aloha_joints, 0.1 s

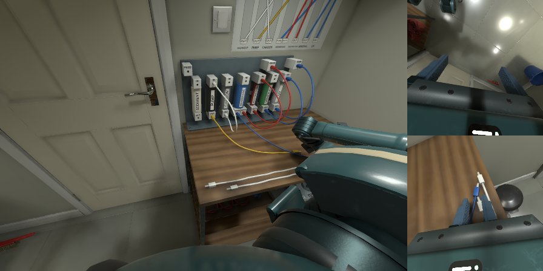R joints 92 114 -110 111 -140 97 121, 154 -685 56, -34 -65 -67, -88 48 -1, 26. L joints 149 89 -123 125 -74 110 -142, 301 379 210, 0 -1 -100, 1 100 -1, 110. Torso joints 319. Base. Head -34 38. Camera 101 -48 460, 65 -44 -61, -56 -83 0
[2.607, 1.554, -2.153, 2.181, -1.283, 1.925, -2.473, 1.00, 1.610, 1.997, -1.919, 1.939, -2.437, 1.690, 2.104, 0.24, 0.319, 0.000, 0.000, 0.000, -0.591, 0.662]

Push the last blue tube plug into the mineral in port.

[2.607, 1.554, -2.153, 2.182, -1.283, 1.925, -2.473, 1.00, 1.610, 1.975, -1.949, 1.858, -2.418, 1.662, 2.132, 0.24, 0.319, 0.000, 0.000, 0.000, -0.591, 0.662]
